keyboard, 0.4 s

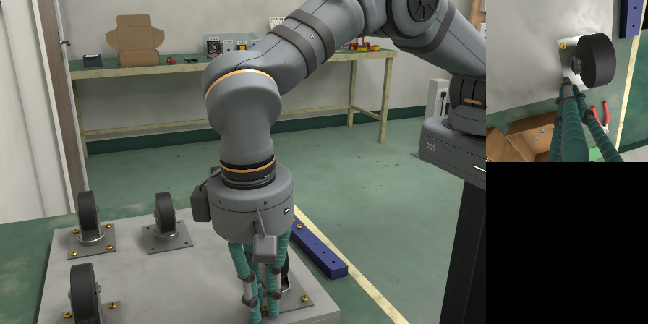R 17 390 470, 7 99 7, 64 -10 76, 15. Base. Camera 1215, -1 36 93, 100 2 0

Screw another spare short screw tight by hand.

> a3 w5 e37 x14
